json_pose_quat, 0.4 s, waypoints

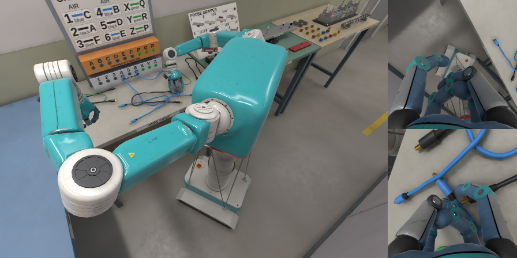R 392 -147 852, -38 34 -86, 63 -58 -51, 0, tips 0 16 97, 15 0 123, 0 -16 73, -15 0 123. L 406 398 1115, 19 -7 -98, 92 -33 20, 0, tips 0 -16 97, 15 0 123, 0 15 74, -15 0 123. Base. Camera -91 602 1597, 27 -56 -78, -89 -46 1
{"right": {"position": [0.392, -0.147, 0.852], "rotation": [0.240, -0.883, -0.388, 0.107], "gripper": 0.000, "thumb": [0.000, 0.016, 0.097], "index": [0.015, 0.000, 0.123], "middle": [0.000, -0.016, 0.073], "ring": [-0.015, 0.000, 0.123]}, "left": {"position": [0.406, 0.398, 1.115], "rotation": [0.085, 0.815, 0.571, 0.056], "gripper": 0.000, "thumb": [0.000, -0.016, 0.097], "index": [0.015, 0.000, 0.123], "middle": [0.000, 0.015, 0.074], "ring": [-0.015, 0.000, 0.123]}, "base": [0.000, 0.000, 0.000]}

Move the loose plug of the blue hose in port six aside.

{"right": {"position": [0.392, -0.147, 0.847], "thumb": [0.000, 0.024, 0.085], "index": [0.012, 0.000, 0.124], "middle": [0.000, -0.017, 0.079], "ring": [-0.012, 0.000, 0.124]}, "left": {"thumb": [0.000, -0.023, 0.084], "middle": [0.000, 0.017, 0.079]}}
